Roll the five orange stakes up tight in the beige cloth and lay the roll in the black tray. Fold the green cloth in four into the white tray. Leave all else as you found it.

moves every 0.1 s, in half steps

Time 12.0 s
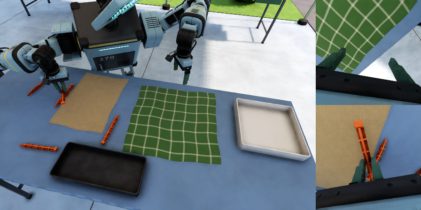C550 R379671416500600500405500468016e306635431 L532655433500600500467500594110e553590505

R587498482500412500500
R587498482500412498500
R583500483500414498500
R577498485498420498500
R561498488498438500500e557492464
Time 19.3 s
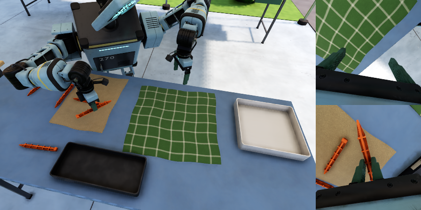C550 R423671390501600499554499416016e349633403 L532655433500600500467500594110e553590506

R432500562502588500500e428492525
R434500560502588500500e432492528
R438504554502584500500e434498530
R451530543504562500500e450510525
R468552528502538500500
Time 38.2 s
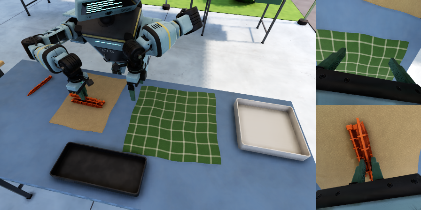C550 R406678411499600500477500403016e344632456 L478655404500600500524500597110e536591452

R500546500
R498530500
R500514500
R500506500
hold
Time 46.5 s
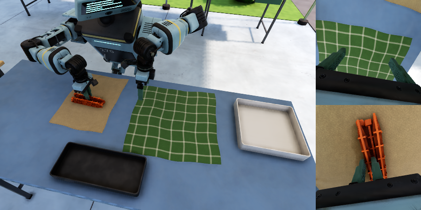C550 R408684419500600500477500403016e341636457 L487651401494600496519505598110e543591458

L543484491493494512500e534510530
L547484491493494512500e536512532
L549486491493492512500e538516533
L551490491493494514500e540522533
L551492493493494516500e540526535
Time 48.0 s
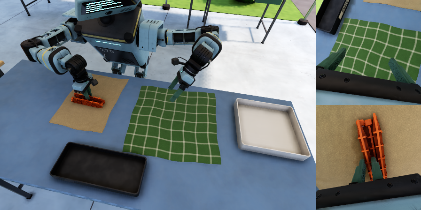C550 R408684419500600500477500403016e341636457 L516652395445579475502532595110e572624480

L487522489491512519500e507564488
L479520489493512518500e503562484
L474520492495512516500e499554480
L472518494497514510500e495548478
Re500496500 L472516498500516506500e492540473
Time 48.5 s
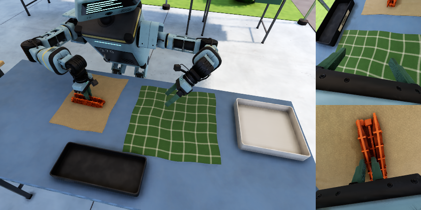C550 R408684419500600500477500403016e341636457 L510658393431569478508538592110e572640476

L474510500500516502500e492528473
L476512504502516498500e488522469
L480508507504516494500e488516471
L482506507505516492500e486508469
L482504507505516490500e486506471
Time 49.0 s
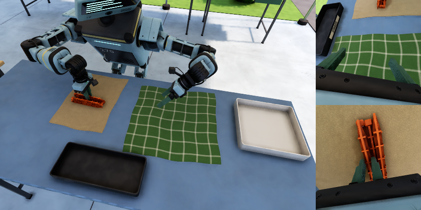C550 R408684419500600500477500403016e341636457 L503660394430571490523535591110e569645468

L482502507503516488500e484504469
L482498507503516486500e482500467
L484496505503516484500e482490467
L486492505501516484500e482486469
L486490505501514482500e482486471
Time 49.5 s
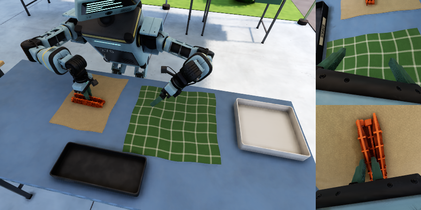C550 R408684419500600500477500403016e341636457 L499659395439580502541529586110e564644459

L488488503501512480500e480480469
L486486497501512480500e478476468
L480486493503510480500e471472460
L469486486506506476500e461468453
L456488475506500474500e450464443
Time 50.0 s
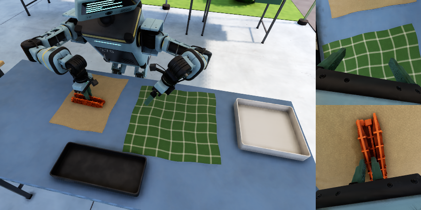C550 R408684419500600500477500403016e341636457 L494656394457590509554517582110e556637449

Re500498500 L442490466506494476500e440464442
L438496466505488478500e435468446
L436498468503486480500e435470452
L434500470503486482500e433474455
L434500472503486484500e434480462
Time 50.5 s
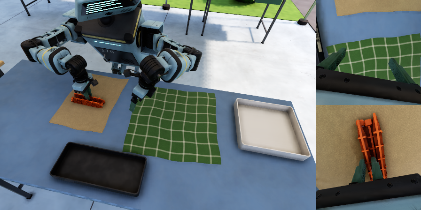C550 R408684419500600500477500403016e341636457 L479654386473596510549504587110e539629435

L435502476501486486500e438478468
L439504480499486486500
L443502482499486486500
L447500484497486488500
L451502487497488488500
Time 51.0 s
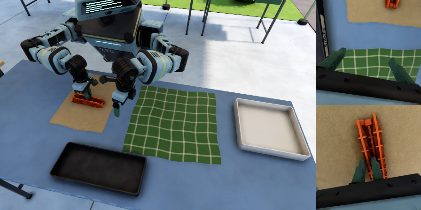C550 R408684419500600500477500403016e341635457 L461655380486599508536498593110e522624427

L455500489497488490500
L458500491497490490500e455482491
L462500493495490492500
L466500496495492492500
L470498496497492492500
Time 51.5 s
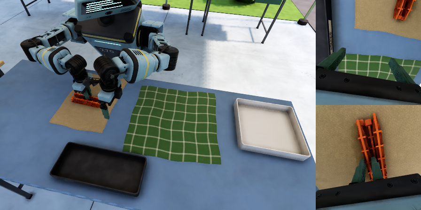C550 R408684419500600500477500403016e341635457 L450655378495600503526498596110e510620424

L476498494496494494500
L480500497496494496500
L484500499
L488500499498498498500
L492500499498498498500
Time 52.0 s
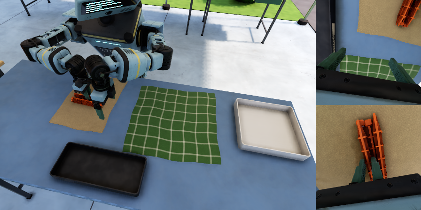C550 R408684419500600500477500403016e341635457 L445655377499600500522500598110e504619424

hold
hold
hold
R500500500500500500510 L500500500500500500460
R500500500500500500506 L500500500500500500460
L500500500500500500460
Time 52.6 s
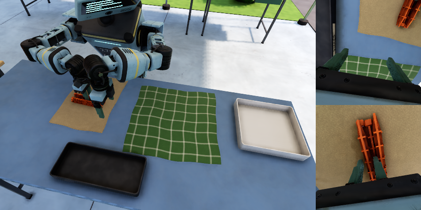C550 R408684419500600500477500403026e341635457 L444655377500600500521500598098e504619424

L500500500500500500460
L500500500500500500460
L500500500500500500470
hold
hold
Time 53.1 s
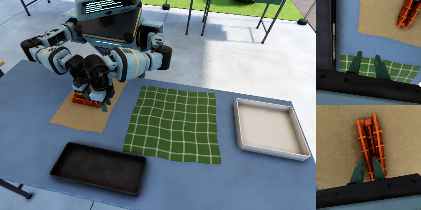C550 R408684419500600500477500403022e341635457 L444655377500600500521500598032e504619424

R494486496 L494504498
R483460487 L484512495
R460450467 L472524494500502500500
R430462441 L460530491e466506496
R411476426 L455536489500502500500
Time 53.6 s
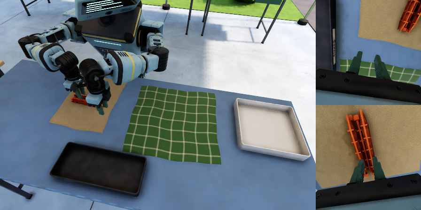C550 R399676412500600500477500403022e338632458 L439659376500600500522500598032e499621423

R403482419 L451538489500502498500
R405482420 L453538489
R407482422 L456532491500502500500
R418484432498502502500 L466526492
R437488448e518484493 L474520494
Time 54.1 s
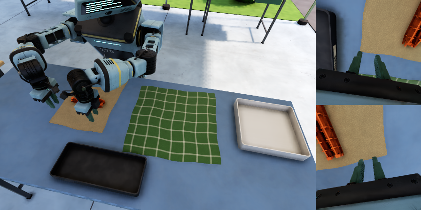C550 R376671393500600501476501403022e339630458 L428668373500600501524499597032e486625422

R460494465 L484512497
R483496485 L494506500500502500500
R498500496500500500500
R500500500
hold
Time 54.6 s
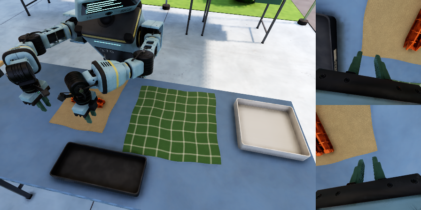C550 R369670387500600500476500403022e341629457 L425670373500600500525500597032e484626422

R502516496500500500510 L504514498
R509542493 L512540497500498500500
R513564489500498500500 L518562495e528524496
R513572485 L522572495500498500500
R511564489 L516564497
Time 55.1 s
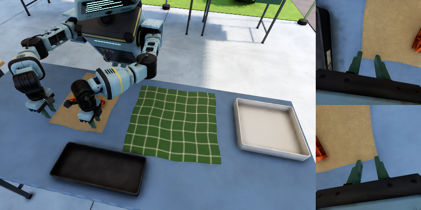C550 R371681385500600500477500403032e343634456 L429681372500600500524500597032e489631421

R506552494 L510552499
R502530498 L502528498
L500512500
R500502500 L500502500
hold
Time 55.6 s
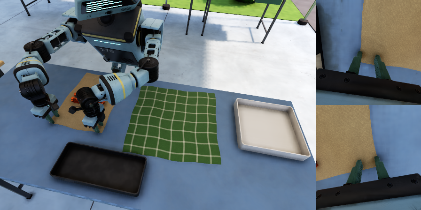C550 R372688384500600500477500403032e344638456 L430689372500600500523500597032e490635420

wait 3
R500504500 L500504500
R500506500 L500508500
R500508500 L500510500
hold
hold
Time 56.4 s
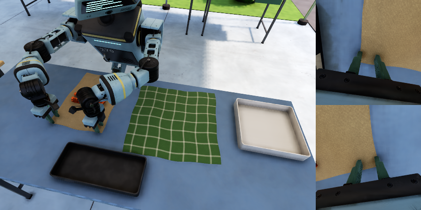C550 R372689384500600500477500403032e344638456 L430689372500600500523500597032e490635420

hold
R500508504500500500493 L502512504500500500493
R502508506 L502512506
R501508508 L501512508502500500493
R501508508502500500493 L501512508502500500493
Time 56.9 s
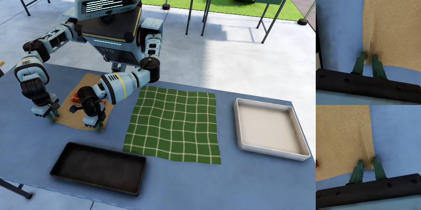C550 R373689385500600499477499403024e342638456 L430689373500600500523500597020e492635420

R501508510 L503512510500500500493
R501508508502500500493 L503512510500500498493
R502508506 L502512506502500498495
R502508504500500500496 L502512504
L502512504502500500497
